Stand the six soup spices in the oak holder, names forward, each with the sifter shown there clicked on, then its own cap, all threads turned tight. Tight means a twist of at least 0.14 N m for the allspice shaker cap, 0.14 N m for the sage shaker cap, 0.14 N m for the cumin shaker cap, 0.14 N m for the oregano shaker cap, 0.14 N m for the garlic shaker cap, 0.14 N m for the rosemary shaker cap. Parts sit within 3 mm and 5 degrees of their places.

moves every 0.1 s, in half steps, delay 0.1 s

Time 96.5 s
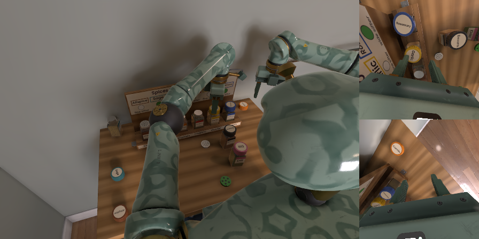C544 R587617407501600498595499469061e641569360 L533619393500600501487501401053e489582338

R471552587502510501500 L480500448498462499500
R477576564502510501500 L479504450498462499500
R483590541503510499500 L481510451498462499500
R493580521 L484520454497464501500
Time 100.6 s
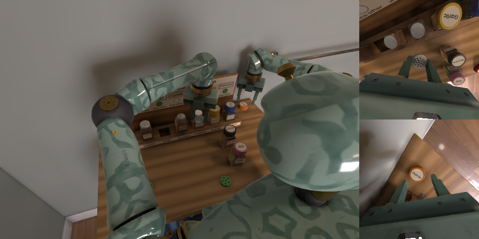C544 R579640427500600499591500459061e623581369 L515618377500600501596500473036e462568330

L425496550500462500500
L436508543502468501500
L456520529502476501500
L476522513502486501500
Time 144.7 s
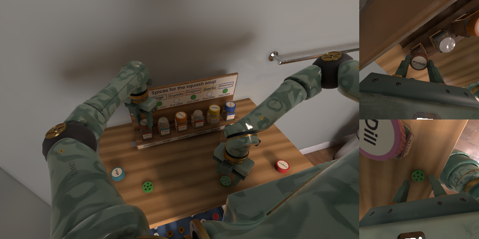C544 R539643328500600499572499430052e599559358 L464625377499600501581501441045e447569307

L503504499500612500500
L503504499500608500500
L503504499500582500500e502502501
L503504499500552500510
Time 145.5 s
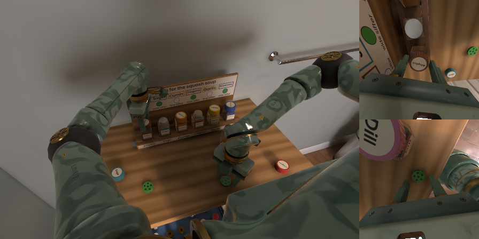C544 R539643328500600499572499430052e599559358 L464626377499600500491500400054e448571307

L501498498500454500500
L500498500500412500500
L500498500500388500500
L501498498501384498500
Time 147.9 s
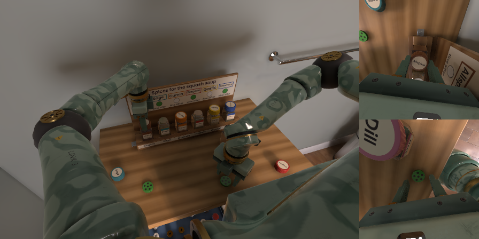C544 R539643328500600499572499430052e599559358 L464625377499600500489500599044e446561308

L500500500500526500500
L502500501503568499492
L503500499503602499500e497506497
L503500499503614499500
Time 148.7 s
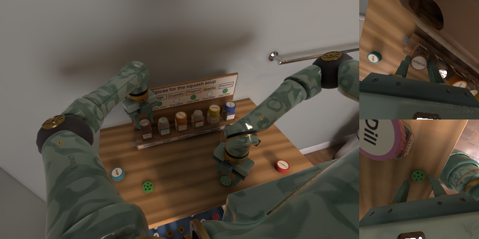C544 R539643328500600499572499430052e599559358 L464626377499600500585501552044e446564308

L503500499501614498500
L503500499501614498500
L503500499501614498500
L503500499500616500500
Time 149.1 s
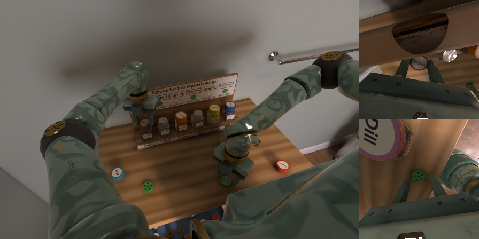C544 R539643328500600499572499430052e599559358 L464626377499600500596501473044e446567307

L503500499500616500500
L503500499500614500500
L503500499500614500500
L503500499500614500500
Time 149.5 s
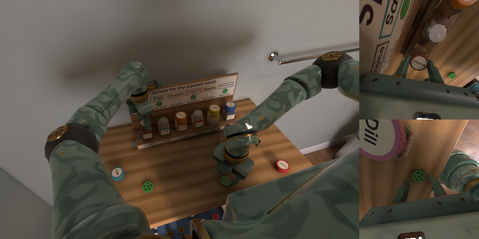C544 R539643328500600499572499430052e599559358 L464626377499600501545501411044e447570307

L501500498500596500500
L501500498500566500500
L501500498500536500510
L501500498498516499509
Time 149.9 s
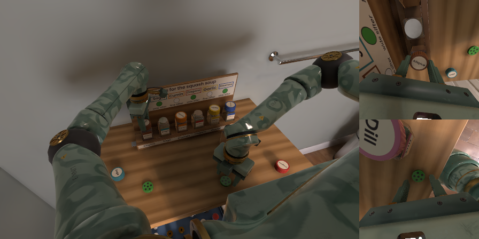C544 R539643328500600499572499430052e599559358 L464626377499600501487501401044e448572307

hold
hold
L500498500500474500500
L500498500500430500500
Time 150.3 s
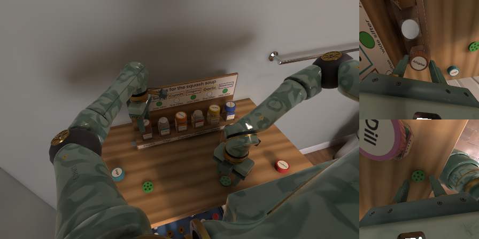C544 R539643328500600499572499430052e599559358 L464626377500600500485500401053e448572307

L500498500500396500500
L501498498500386500500
L501498498501384498500
L501500498501384498500e493482502
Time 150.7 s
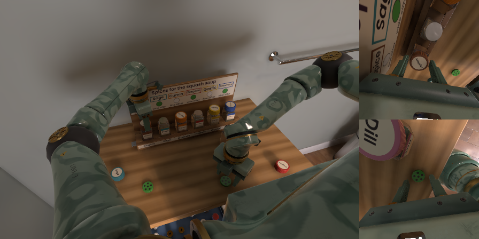C544 R539643328500600499572499430052e599559358 L464626377499600501553501416053e448570307

Re502504501 L500500500498384499500
L500498500498384499500
L501498498501384498500
L499498497500384500500
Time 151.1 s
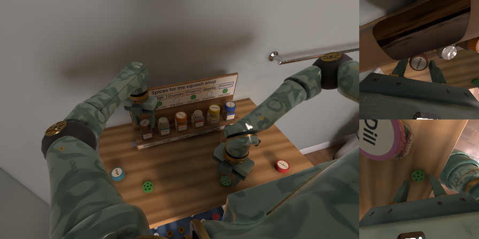C544 R539643328500600499572499430052e599560358 L464626378500600501599500483053e447567308

L501498498501386498500
L502498501501386498500
L500498500499384497500
L501500498498384499500
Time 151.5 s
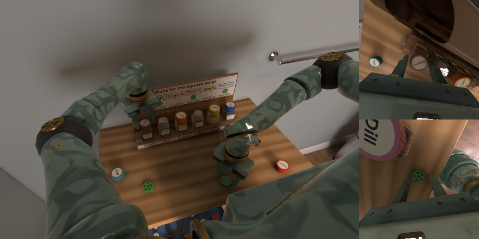C544 R539643328500600499572499430052e599560358 L464626377500600501579500561053e446565307

L501498498500384500500
L503498499500384500500
L500498500501410498500
L500500500501454498500
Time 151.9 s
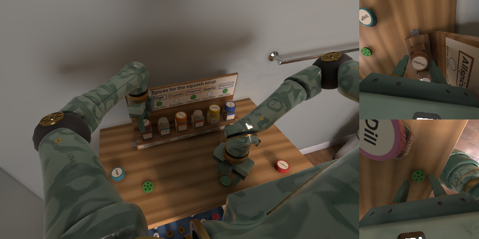C544 R539643328500600499572499430052e599560358 L464626377499600501509500600053e445562308

hold
hold
L501498498500500500486
hold
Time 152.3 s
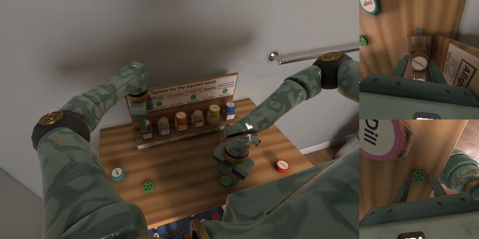C544 R539643328500600499572499430052e599560358 L464626377500600501497499600053e445562308

hold
hold
L501498498500526500500
L501498498499570502490
L501500498499602502500
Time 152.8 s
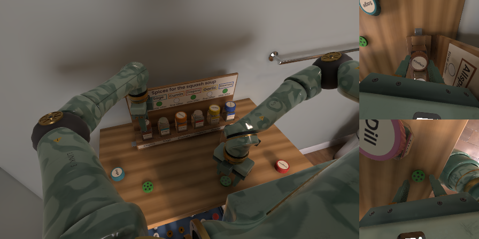C544 R539643328500600499572499430052e599560358 L464626377500600501503499600045e445562308

L500500500499612502500
L501500498500614500500
L501500498500614500500
L501500498500614500500
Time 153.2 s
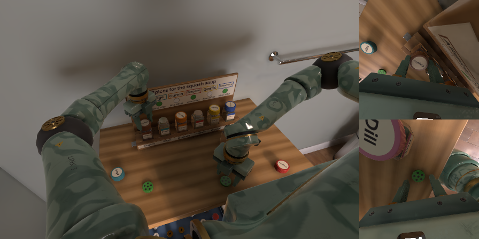C544 R539643328500600499572499430052e599560358 L464626377500600501572500570045e446565308

L503500499501614503500e502506501
L502500501501614503500
L500500500500614500500
L500500500500614500500
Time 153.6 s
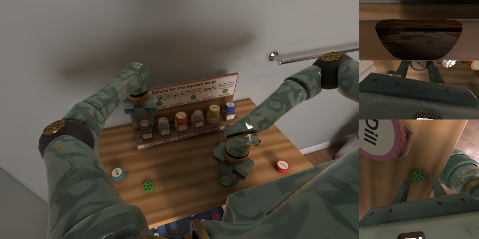C544 R539643328500600499572499430052e599559358 L464626377499600501600501495045e446567307

L502500501502614501500
L503500499502616501500
L503500499502616501500
L503500499500614500500
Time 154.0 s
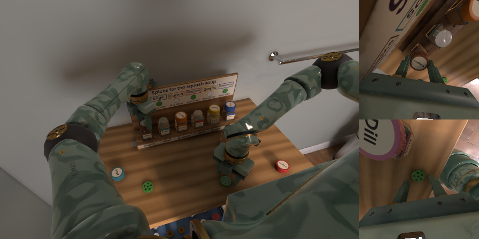C544 R539643328500600499572499430052e599560358 L464626377499600500564501423045e447569307

L503498499500614500500
L501498498500600500500
L501500498502572501500
L501500498502542501510
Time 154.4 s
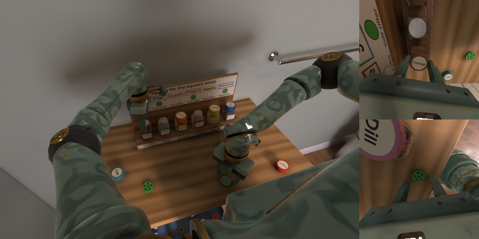C544 R539643328500600499572499430052e599560358 L464626378500600500494500400045e448572307

L501500498500518500508
hold
hold
hold
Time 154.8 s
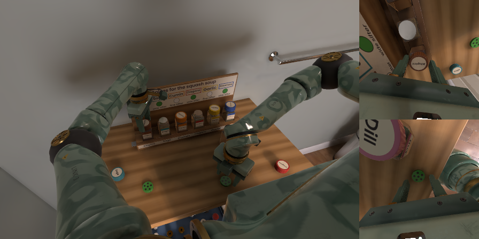C544 R539643328500600499572499430052e599560358 L464626377500600500475500403053e448572307

hold
R500512500 L501478498500498500500
R499526502501500498500 L501458490500494500500
R500530500 L504460463502482501500
R500524500 L507478432500468500500
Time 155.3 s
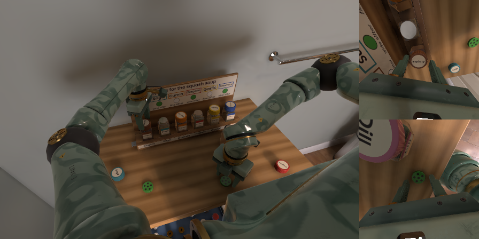C544 R539646328501600499572499430052e598561357 L464622377500600501477501403053e447570307

R501516498 L507490415498462499500
R500510500 L510496412498460499500
L511502410498460499500
R500502500500500500473 L510502412498460499500
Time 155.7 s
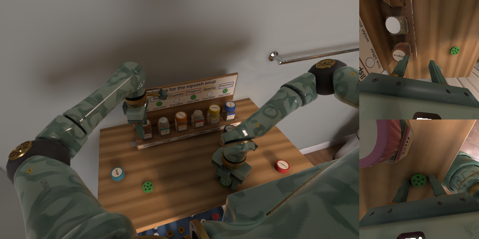C544 R539650328501600499572499430052e598564357 L466619362499600501502502400053e435569296

L510504412498462499500
L510508412498462499500
L509520414498460499500
L508530418498460499500
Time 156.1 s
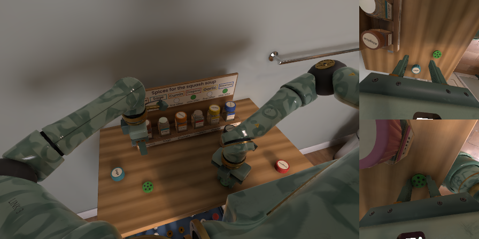C544 R539650328501600499572499430036e598564357 L468620344499600502529502404053e427567284

L506544428498460499500
R503496499 L507556439498462499500
R502478501500496500500 L505570455498462499500
R499454502500490500500 L504574470500462500500
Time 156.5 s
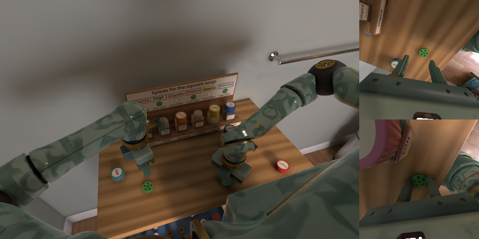C544 R539650328501600499572499430036e598564357 L469629329499600501555502416053e423569275

R497428509500478500500 L502568484500470500500
R493410519500468500500 L500552494500482500500
R487406536500462500500 L501530498500492500500
R481414553500462500500
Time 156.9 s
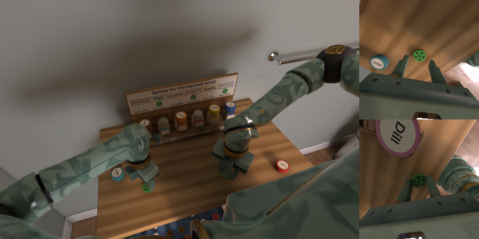C544 R538637330500600500581499441036e599553358 L470642325498600500571501430053e424575272

R477432570500462500500
R473448584500462500500
R471466594500462500500
R470478597500462500500
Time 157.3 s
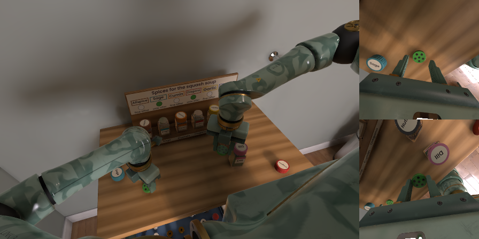C544 R534622344501600499594499466036e600541358 L470644325498600500572502431053e424576272

R468488601502462501500
R466496601502462501500
R469500599502462501500
R469500599502460501500
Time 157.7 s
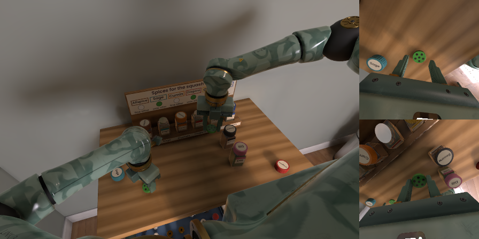C544 R527619365501600499600499492036e594540357 L470644325498600501572502431053e424576272

R468500601502460501500
R469502595503464499500
R477506572504472499500
R486510546504482501500
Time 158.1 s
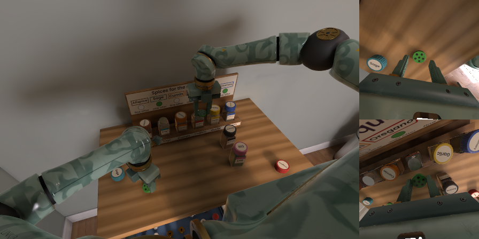C544 R520619385501600498598500519036e582545354 L470644325498600500572502431053e424576272

R495508521502490501500
hold
R500500500
hold
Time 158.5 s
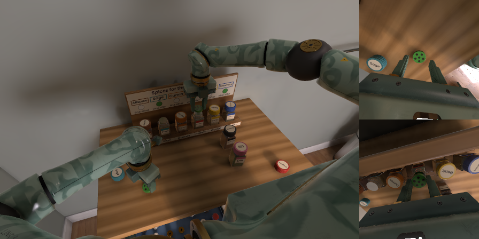C544 R518620392500600499596500528036e576549351 L470644325498600500572502431053e424576272

R500502500
R502514501
R502524501
R503526499498500499500
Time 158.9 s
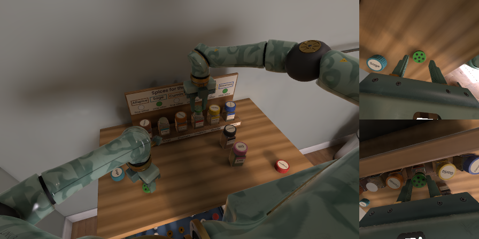C544 R518621392500600499596500528036e575549351 L470644325498600500572502431053e424576272

R501522498
R501520498
R500520500
R502524501
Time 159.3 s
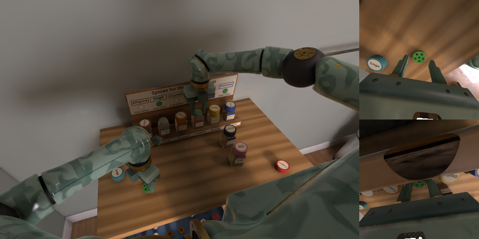C544 R518626392501600499596500528036e574553351 L470644325498600501572502431053e424576272

R502528501
R500528500
R500526500
R500514500
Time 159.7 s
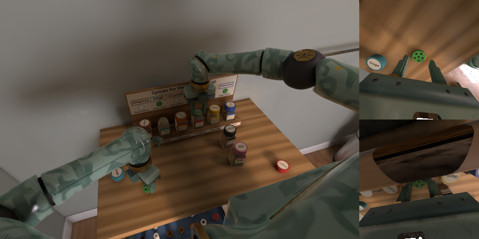C544 R518626392500600499596500528037e574554350 L470644324498600501572502431053e424576272

R500502500
R500490500
R501482498
R501482498
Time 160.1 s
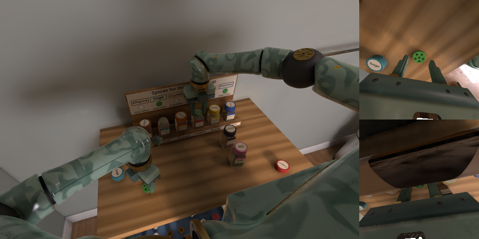C544 R518626392501600498596500528036e574553351 L470644325498600500572501431053e424576272

hold
hold
hold
R501506498
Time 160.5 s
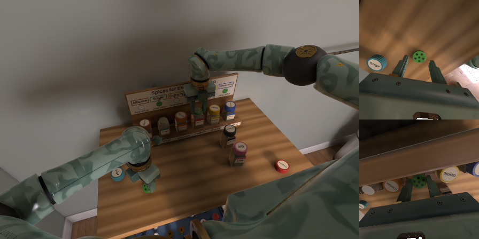C544 R518624392501600499596500528036e574552351 L470644325498600500572502431053e424576272

R501514498
R503512499
R502504501500500500514
hold
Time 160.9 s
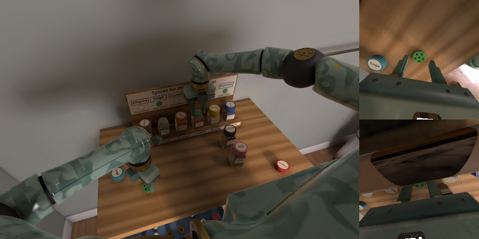C544 R518626392501600499596500528036e574553351 L470644325498600500572502431053e424576272

hold
hold
R501496498 L500502500
R504480495 L500512500501500498500
R514464490500500500509 L500524500499500497500
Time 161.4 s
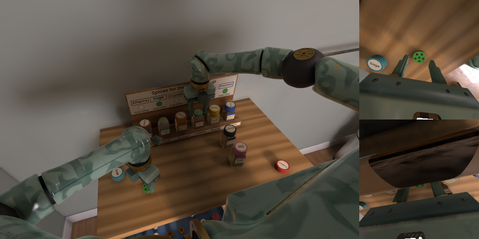C544 R518626392501600499596500528050e574553351 L470644325498600500572502431053e424576272

R539466474 L501526498
R567480454 L503522499
R587492440 L503516499
R594498433 L501510498
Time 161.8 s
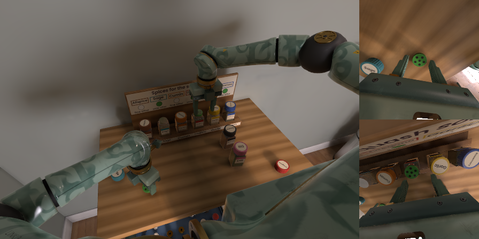C544 R525621387501600499596500528059e587544356 L470649325500600500572500431053e425578271

R596500432 L500506500
R596500432e609486503 L500502500500500500472
R596500432e603492496 L500500500
R595500434e595488489
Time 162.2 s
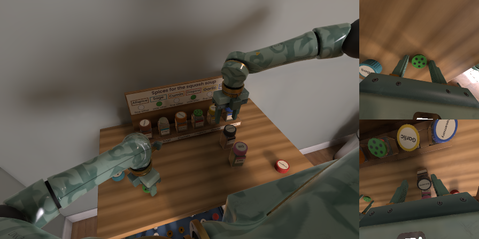C544 R545620373500600500596500528059e611539358 L470650325499600500572500431048e425579271

R595500434
R594500433
R594506432
R595510434 L500498500
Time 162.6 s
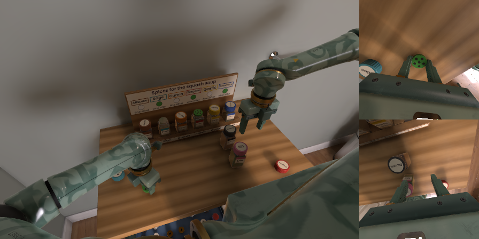C544 R565620360500600500596500528059e631536355 L470650325499600500572500431037e425579271

R593520435 L500482500500496500500
R588534438 L500462500500492500500
R576556446e572552464 L502436505500480500500
R562574458e555566471 L504418512500470500500
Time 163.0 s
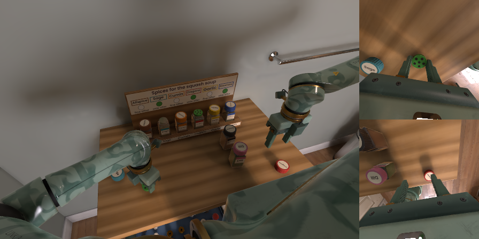C544 R584624347500600499596500528059e649538347 L470647325500600500574500433037e424577271

R539574474e532562482 L505412527500464500500
R517560489e508546494 L507416541500464500500
R503534497e497526501 L512428557500462500500
R500514500e497508503 L515440571500462500500
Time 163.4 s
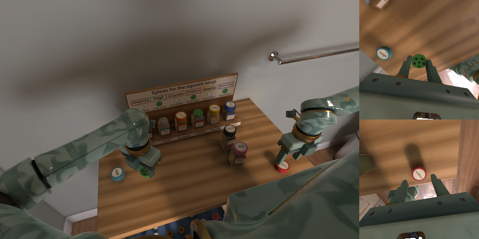C544 R592638341500600499596500528059e657550343 L471630330500600500588501452037e424569276

L518456581500462500500
L518470587500464500500
L519486591500464500500
L520494594500462500500
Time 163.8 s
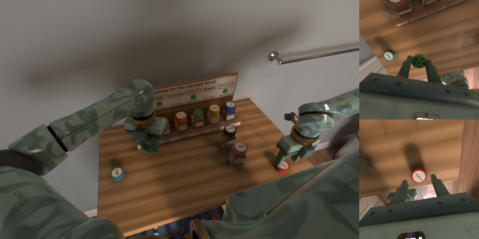C544 R592640341501600499596500528059e656551344 L474620346500600500598500478037e430564290

L520498594502462501500
L520500594502464501500
L518500593504464501500
L519500591504464501500
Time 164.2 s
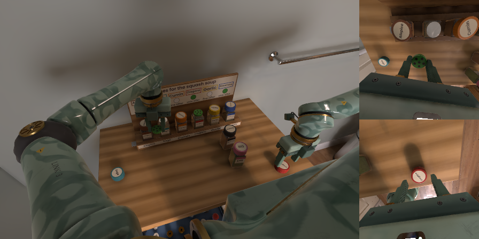C544 R592640341501600499596500528059e656551344 L478619366500600499600500505037e442563305

L514504575502470501500
L510510550502480501500
L504510525502490501500
R499498497 L500506506502496501500
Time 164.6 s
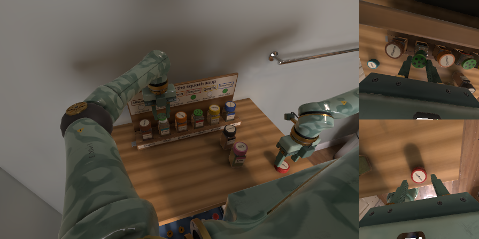C544 R592640341501600499596500528059e656551344 L481620382500600499597501526037e456562315

L500502500
hold
hold
L501510498
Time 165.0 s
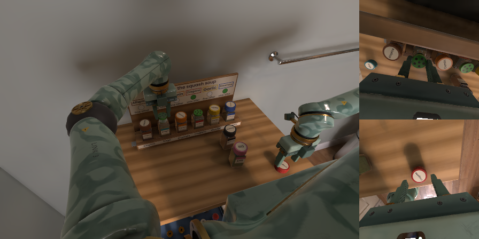C544 R592640341501600499596500528059e656551344 L481621383499600500596501528037e457562315

L501522498501500498500
L501526498
L500520500
L501518498
